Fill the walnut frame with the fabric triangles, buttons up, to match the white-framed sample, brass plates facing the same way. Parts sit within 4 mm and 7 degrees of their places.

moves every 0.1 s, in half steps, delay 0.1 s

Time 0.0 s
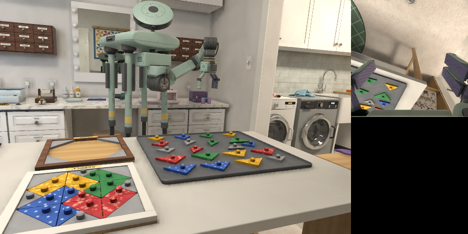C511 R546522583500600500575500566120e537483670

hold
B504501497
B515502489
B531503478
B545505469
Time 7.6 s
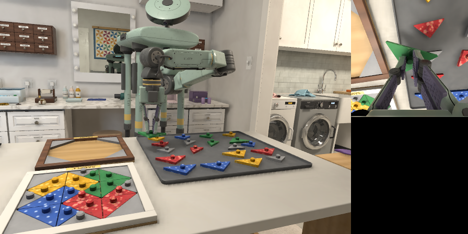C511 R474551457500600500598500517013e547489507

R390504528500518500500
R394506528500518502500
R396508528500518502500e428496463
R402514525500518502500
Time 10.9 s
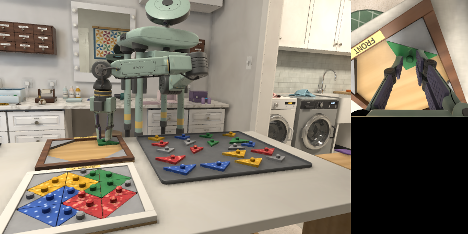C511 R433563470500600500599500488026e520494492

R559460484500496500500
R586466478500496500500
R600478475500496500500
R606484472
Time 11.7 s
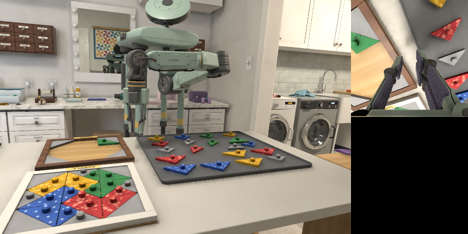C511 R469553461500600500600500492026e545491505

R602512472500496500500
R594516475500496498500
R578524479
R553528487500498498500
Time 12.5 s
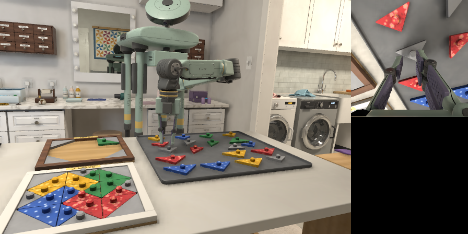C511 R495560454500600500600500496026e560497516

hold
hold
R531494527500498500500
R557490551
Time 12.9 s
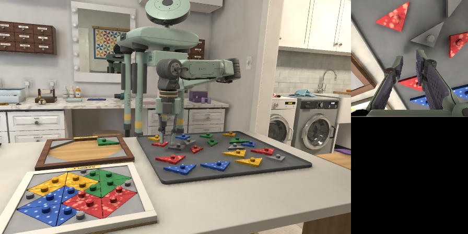C511 R495560454500600500600500496026e560497516

R559496551
R537506533
R517510514
hold
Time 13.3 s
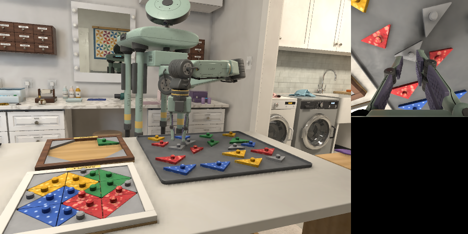C511 R505560463500600500600500497026e568496527

hold
hold
R500514500
R500528500
R500528500
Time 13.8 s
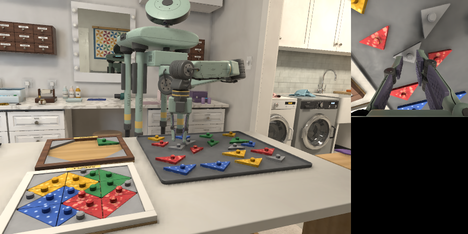C511 R506562463500600500600500497026e569498528

R500518500e500500500
hold
R500502500
hold
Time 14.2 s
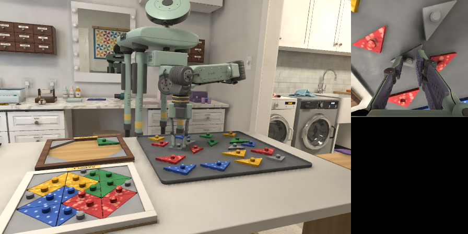C511 R506565463500600500600500497026e569498528

hold
R500500500500498500474
hold
hold
hold
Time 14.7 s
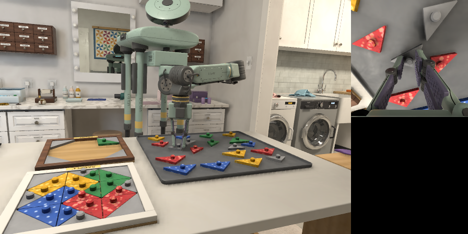C511 R506565463500600500600500498019e569498527

hold
hold
hold
hold
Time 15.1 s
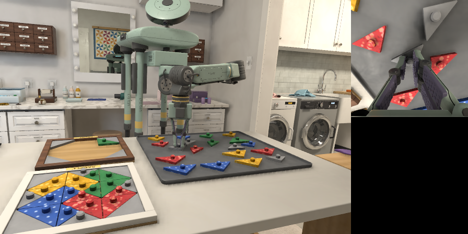C511 R506565463500600500600500498013e569498528

R500496500
R500482500
R496466500
R474458502500502500500
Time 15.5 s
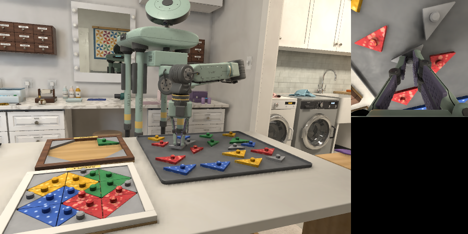C511 R506562463500600500600500498013e568496528

R448458507
R419464510500504500500
R399472512
R388482510500502500500
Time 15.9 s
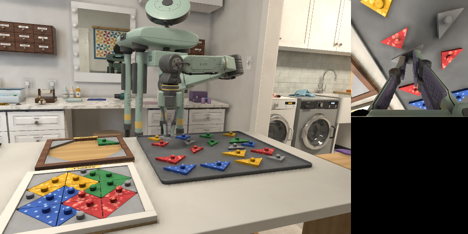C511 R493555464500600500600500496013e564493523

R387488513500502500500
R387492513500504502500
R387494513
R385496513500502502500
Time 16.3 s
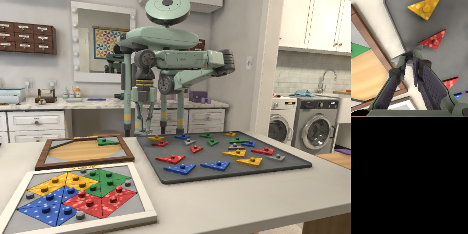C511 R470552467500600500600500494013e551489511

R385498513500502500500
R387500513
R386502511500502502500
R387506513500504502500
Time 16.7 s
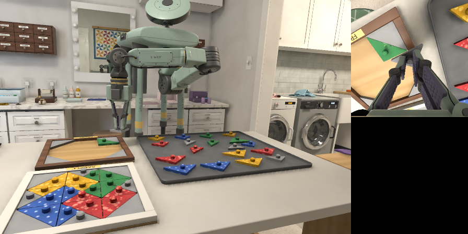C511 R446552469501600500600499493013e533488499

R385510513
R395514512
R407518511498502502500
R430524509498504502500
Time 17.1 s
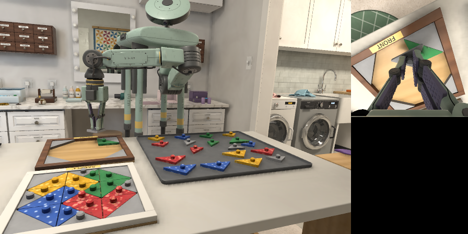C511 R423554472501600501600499491013e513489491

R452526504
R478516500
R492506501
hold
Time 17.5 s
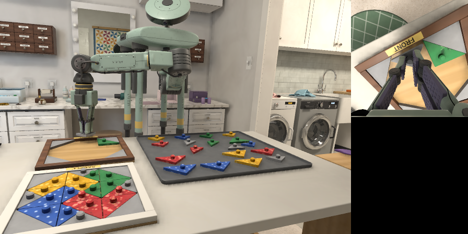C511 R414559473500600500599500489013e503492489

hold
R502514498e500498500
R502526498
R502528500
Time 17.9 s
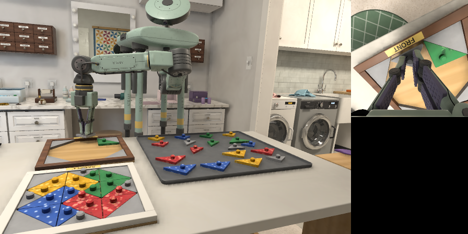C511 R415560473500600500599500489013e503492489

R500520500
R500514500
R498510502
R500508502
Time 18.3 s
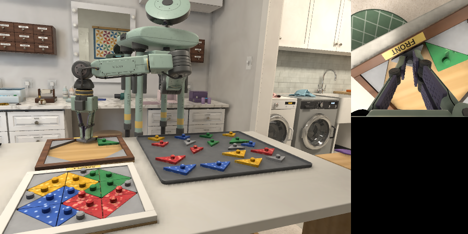C511 R415564473500600500599500489013e503494488

R500504502
hold
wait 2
R500500500500500500513
hold
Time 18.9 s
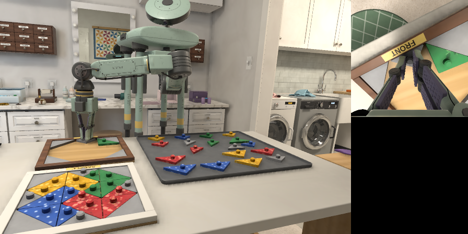C511 R415565473500600500599500489013e503494488

hold
hold
hold
hold
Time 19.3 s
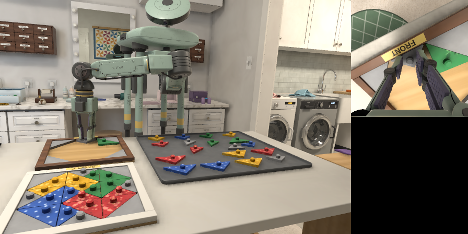C511 R414565473500600500599500489026e503494488

R500498500
R500488500
R504476500
R526468496500494500500
R551466491500488500500
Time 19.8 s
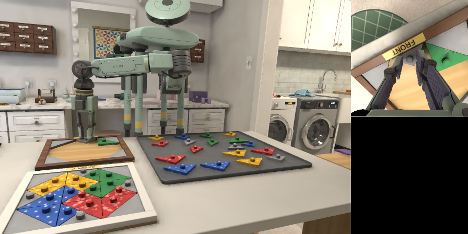C511 R415563473500600500599500489026e504493488

R581470488500486500500
R599478487500486500500
R607486484500486500500
R611488482502486500500
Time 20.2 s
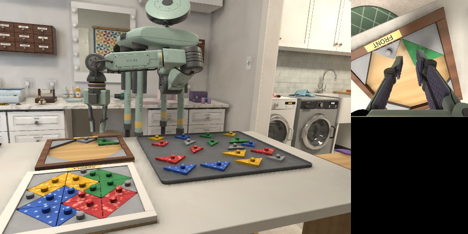C511 R432556470500600499600500499026e523488494

R609490484502486498500e591522532
R607492484500488498500e588528534
R609496484500486498500
R609494484502486500500
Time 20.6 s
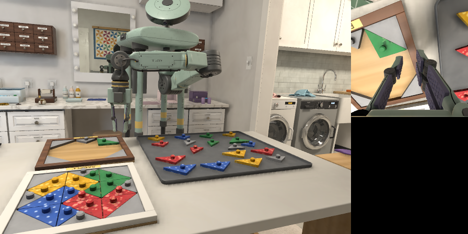C511 R455554467500600499600500509026e541492502

R609496484502486500500
R611498484500486498500
R609498486500486498500
R609498484500486500500
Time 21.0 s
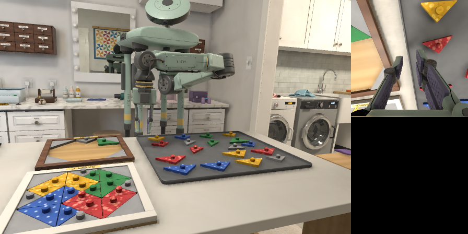C511 R475554464500600500598500518026e553493511

R609500484500486500500
R609500484500488498500
R609500484500488498500
R609502484500486498500
